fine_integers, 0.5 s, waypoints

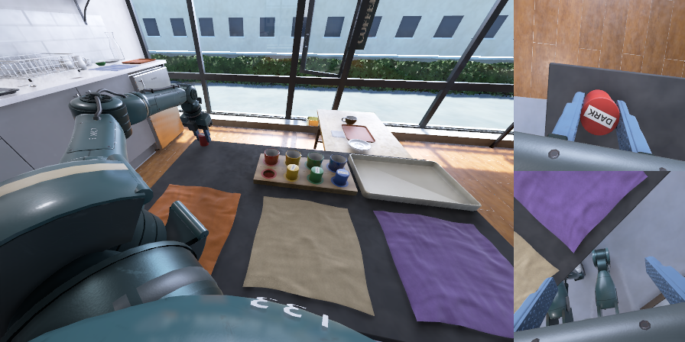R 358 -179 980, 0 0 -100, 0 -100 0, 110. L 435 700 814, 21 12 -97, 45 -89 -1, 38. Base. Head 43 39. Camera 92 58 1191, 57 53 -63, 68 -73 0
35842,-17861,97976,-31414,9,3,11000,43501,70047,81407,-29699,-7079,-3667,3791,0,0,0,7508,6858

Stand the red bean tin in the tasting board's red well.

35835,-17872,97977,-31410,17,-3,11000,43830,66500,85402,-29902,-6417,-3716,3347,-1,-10,0,7508,6858
